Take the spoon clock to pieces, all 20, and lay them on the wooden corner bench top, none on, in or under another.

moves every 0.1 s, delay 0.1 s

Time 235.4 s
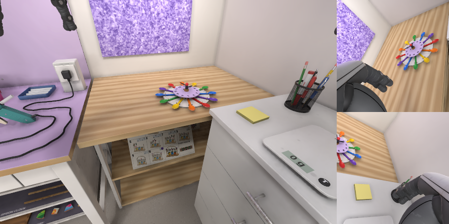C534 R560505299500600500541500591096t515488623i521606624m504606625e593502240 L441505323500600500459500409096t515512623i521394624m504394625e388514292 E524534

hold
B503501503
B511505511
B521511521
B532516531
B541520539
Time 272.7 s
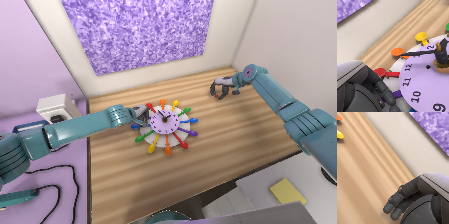C551 R563635386498600502448497586026t515526624i524567625m507567625e586578296 L472644350523597503487506401000t518463606i519443607m507456574e406576278 E491551

R505516513501512499500
R502515505
R500512501 Lt500501500
R500508500
R500504500
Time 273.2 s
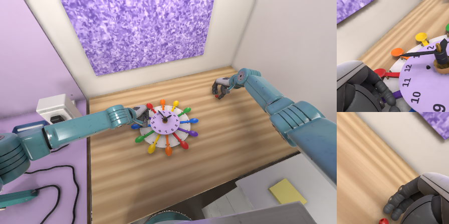C551 R566641393499600503467497594026t515526624i524567625m507567625e578577300 L472644350523597503487506401000t517463606i519443607m507456574e406576278 E491551

hold
hold
Rt500505500i500495500m500496500
hold
R499503500t500506500i500494500m500496500 Lt500501501
Rt500505500i500494500m500496500
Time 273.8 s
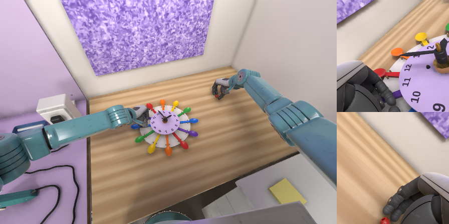C551 R566642393499600503467497594021t515528625i524564626m507564625e578577300 L472644350523597503487506401000t517462606i519443607m507456574e406576278 E491551

Rt500505500i500494500m500496501
Rt500506500i500494500m500496501
Rt500507500i500494500m500495500
Rt500508499i500494499m500494499
Rt500504499i500499499m500494499
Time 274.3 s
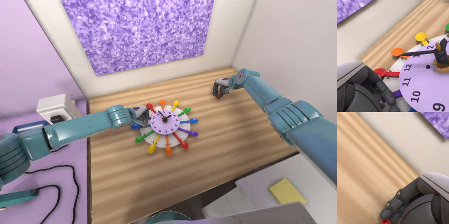C551 R566642393499600503467497594011t515531626i524556626m507558626e578577301 L472644350523597503487506401000t518462606i519443607m507456574e406576279 E491551

Rt501508498i499497499m500498499
Rt501512497i499495499m499498499
Rt501516495i498493498m499496497 Lt500502501
Rt502516495
Rm500495497
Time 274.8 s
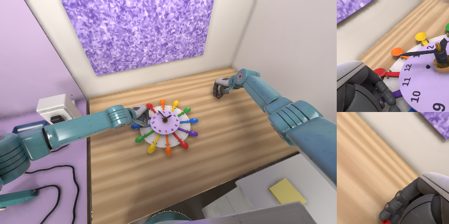C551 R566642393499600503467497594007t514533625i524554626m506556626e578577301 L472644350523597503487506401000t518462606i519443607m507456574e406576278 E491551

Rt502514496
R500501499i498493497
R500499499
R500496500
R500492500
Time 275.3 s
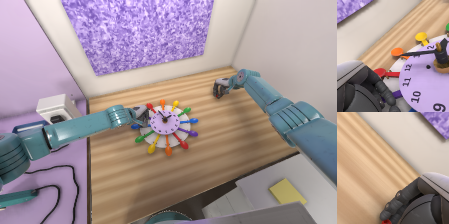C551 R566642392499600503467497594006t514534625i524554626m507556625e578577300 L472644350523597503487506401000t518463606i519443607m507456574e406576278 E491551

R500490500
R501491500
R500494500
hold
hold
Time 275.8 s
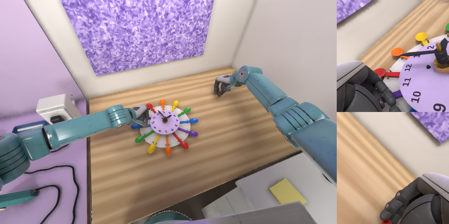C551 R566637393499600503467497594006t514534625i524554626m507556625e581577299 L472644350523597503487506401000t518463606i519443607m507456574e406576278 E491551

hold
R495500490500494500500
R490500478500488500500
R487501470500484500500
R485501467500482500500
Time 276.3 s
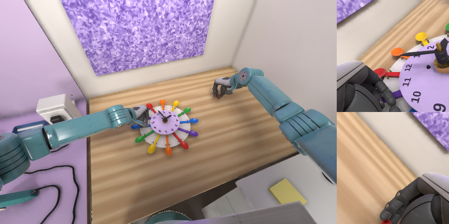C551 R563637387499600503457497590006t514534625i524554626m507556625e585580296 L472644350523597503487506401000t518463606i519443607m507456574e406576278 E491551

R484501466499482500500
R485501467499483501500
R488505474500486501500 Lt499501501
R492510482500490501500e507502492
R495511490499494500500e502501497
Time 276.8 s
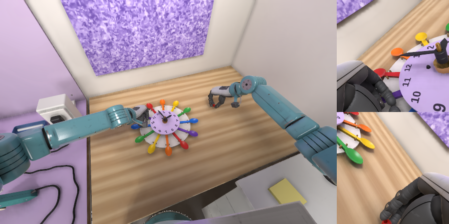C551 R556639371498600503433496574006t514534625i524554626m507556625e594584286 L472644350523597503487506401000t517463606i519443607m507456574e406576278 E491551

R498508497
R499506500
R500504501 Lt500501501
hold
hold
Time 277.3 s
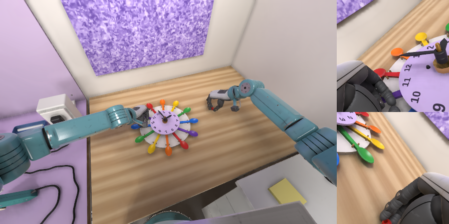C551 R555642370498600502430497572006t514534625i524554626m507556625e594585285 L472644350523597503487506401000t517462606i519443607m507456574e406576278 E491551

Lt500501501
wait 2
L500507500
L500512500
L499516499
L499520498i500500501
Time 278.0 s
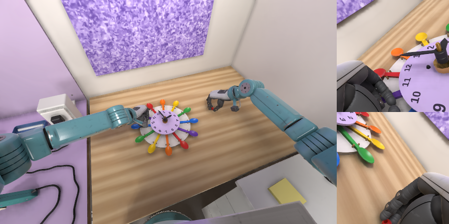C551 R555642370498600502430497572006t514534625i524554626m507556625e594585286 L473644351523597503487506401000t518462605i519444607m507456574e406577279 E491551

L499521498
R500503501 Li499499502
Lt499502503i499498502
Li499498503
Li499497503
Rt501507498i499497499m500497499 Lt499502504
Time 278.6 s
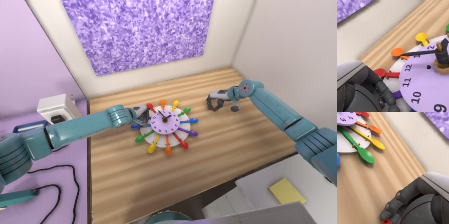C551 R555642370498600502430497572006t514534625i524554626m507557625e594585286 L473644351523597503487507401000t518462605i519445606m507456574e407577279 E491551

R500502501t500499500i500499500m500499500
Ri500501500m500501500 Li499496504
R501501502t500499500i500501500m500502500
Rt500498500i500502500m500502500
R500500502t500497500i500503500m500503500 Lt499503504i499495504
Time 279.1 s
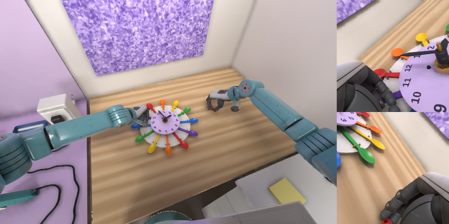C551 R555642370498600502430497572010t514532625i524556626m507559625e594585286 L473644351523597503487507401000t518462605i519445607m507456574e407577279 E491551

R500498502t501495499i499509499m500506499
R500495502t501498500m500504500
R500491503t501500500i500505500 Lt498503504
R500487503 Li498494504
R500485502
